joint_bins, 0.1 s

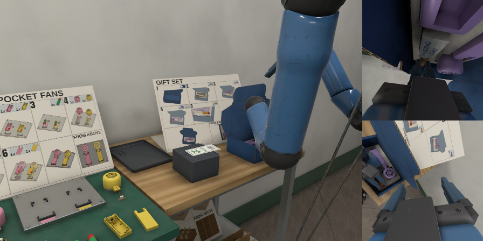R joints -6 19 121 17 -103 -79, 586 -101 252, 54 34 -77, 83 -4 56, 94. L joints -21 5 97 34 -73 128, 487 -72 46, 22 -66 -71, 95 31 0, 13. Torso joints 672. Base. Camera -407 651 468, 90 -32 -31, -33 -94 2

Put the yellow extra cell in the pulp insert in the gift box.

128 128 128 128 128 128 255 129 127 129 128 126 128 23 128 128 128 128
